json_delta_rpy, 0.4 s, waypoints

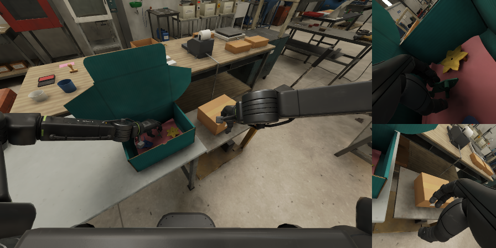R 430 -150 212, 0 -1 -100, 100 0 0, 45, tips 13 10 104, 20 68 105, 5 68 105, -8 34 56, -18 33 50. L 510 153 55, 21 -11 -97, -74 64 -23, 31, tips 13 -17 105, 19 -60 106, 6 -60 106, -9 -34 51, -18 -33 46. Base. Head 0 50. Camera 131 0 576, 64 0 -77, 0 -100 0

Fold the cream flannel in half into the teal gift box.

{"right": {"position": {"x": 0.0, "y": 0.1, "z": 0.0}, "thumb": {"thumb_x": 0.1, "thumb_y": -0.2, "thumb_z": 0.0}, "index": {"index_x": 0.0, "index_y": 0.2, "index_z": 0.0}, "middle": {"middle_x": 0.0, "middle_y": 0.3, "middle_z": 0.0}, "ring": {"ring_x": -0.8, "ring_y": 0.0, "ring_z": -0.5}, "little": {"little_x": 0.2, "little_y": 0.0, "little_z": 0.1}}, "left": {"position": {"x": -9.3, "y": 7.7, "z": -0.8}, "rotation": {"roll": 1.5, "pitch": 2.2, "yaw": 0.1}, "grip": 0.45, "thumb": {"thumb_x": 0.0, "thumb_y": 2.0, "thumb_z": 0.0}, "index": {"index_x": 0.0, "index_y": -3.8, "index_z": -0.1}, "middle": {"middle_x": -0.5, "middle_y": -3.2, "middle_z": 0.1}, "ring": {"ring_x": 0.0, "ring_y": -0.1, "ring_z": 2.9}, "little": {"little_x": 0.0, "little_y": -0.2, "little_z": 1.6}}, "base": {"forward": 0.0, "left": 0.3, "turn_left": 0.0}, "head": {"pan": 0.1, "tilt": 0.1}}
